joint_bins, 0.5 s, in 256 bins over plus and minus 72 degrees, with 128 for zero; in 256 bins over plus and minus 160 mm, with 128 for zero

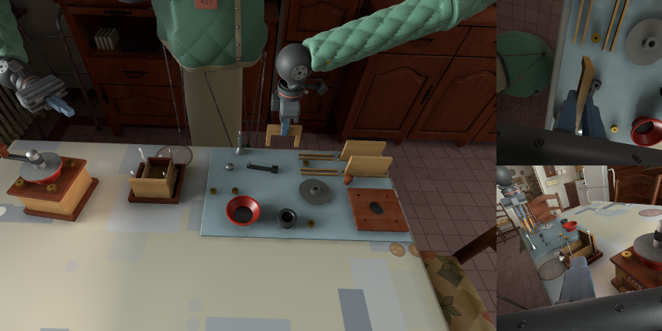R joints 81 131 -119 139 -5 33 59, 324 -471 183, 70 68 -22, 70 -72 0, 0. L joints 103 42 -117 138 83 -71 -11, 485 108 141, 0 0 -100, 96 -28 0, 9. Torso joints 650. Base. Camera 1078 -176 716, -63 19 -75, 26 97 3

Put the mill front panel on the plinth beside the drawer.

128 128 128 128 128 128 128 0 127 102 139 121 136 127 146 0 129 128 128 128
